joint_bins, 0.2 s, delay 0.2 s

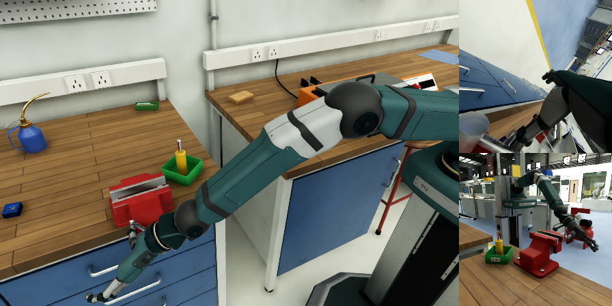R joints 16 72 61 -11 -95, 832 -256 909, 51 -77 -38, 68 63 -37, 96, tips 20 -34 109, 21 130 107, 4 131 108. Torso joints 703. Camera 768 220 1494, -36 -73 -59, -90 44 0

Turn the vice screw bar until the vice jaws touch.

132 125 157 103 126 255 127 127 127 128 128 128 128 128 128 128
